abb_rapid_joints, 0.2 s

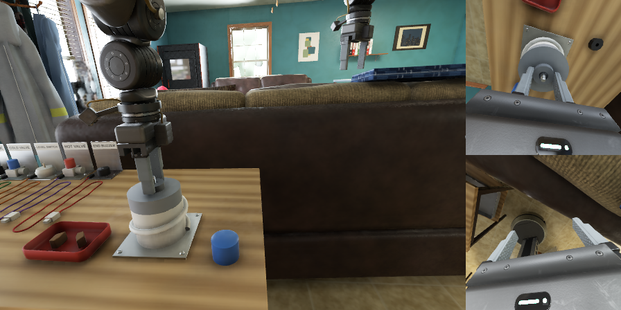R joints 139 39 -131 109 -72 32 152, 487 -335 316, 0 0 -100, 0 -100 0, 110. L joints 109 45 -124 101 -68 9 11, 519 369 122, 0 0 -100, 74 -68 0, 39. Torso joints 689. Camera 105 500 311, 74 -59 -33, -64 -77 -5
T_ROB_R: MoveAbsJ [138.7,38.8,-130.7,108.7,-72.4,32.1,151.6], vmax, fine, tool0;
T_ROB_R: g_MoveTo 110.0;
T_ROB_L: MoveAbsJ [108.5,44.9,-123.6,101.1,-67.7,8.7,11.5], vmax, fine, tool0;
T_ROB_L: g_MoveTo 38.9;
Set_torso [688.7];

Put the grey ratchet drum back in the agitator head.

T_ROB_L: MoveAbsJ [108.4,44.9,-123.6,101.2,-67.6,8.6,11.5], vmax, fine, tool0;
T_ROB_L: g_MoveTo 57.9;
